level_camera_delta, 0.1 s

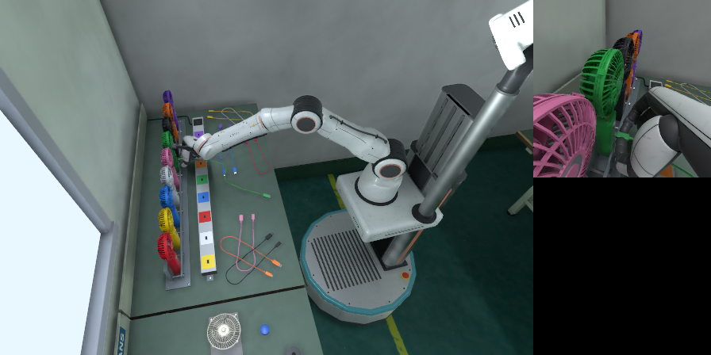R -401 1079 993, -50 87 -5, -14 -2 99, 0, tips 25 52 154, 26 80 156, 9 64 89, -15 61 79, -32 59 72. Base. Camera 1137, -1 77 64, 100 1 0

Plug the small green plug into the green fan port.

R498500500500500500501t502513494i502487493m500500500r500500499l501500501 B500500500
